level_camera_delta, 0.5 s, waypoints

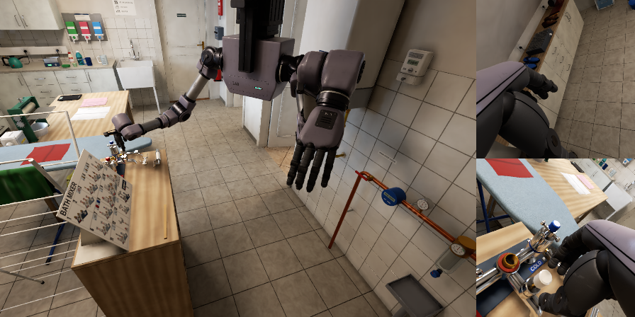R -631 673 1071, -3 100 3, -63 -4 78, 34, tips 15 22 124, 23 72 126, 5 71 125, -11 40 66, -27 38 59. L 157 301 409, 0 100 0, 51 0 86, 96, tips 15 12 123, 26 -105 124, 5 -106 125, -16 -106 122, -40 -102 103. Base. Camera 831, 1 57 82, 100 -3 0

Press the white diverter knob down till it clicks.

R513513494500500500501t500499500i500500500m500500500r500500500l500500499 L500500500t500500500 B500500500
